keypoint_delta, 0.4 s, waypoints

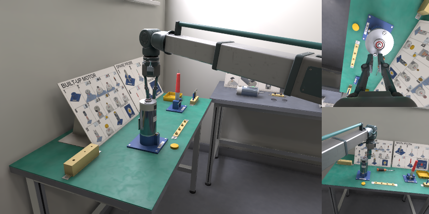R -35 288 915, 0 100 0, -100 0 -5, 13. Base. Camera 500, 1 35 94, 100 -2 0

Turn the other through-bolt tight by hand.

R498500499493500507506500493
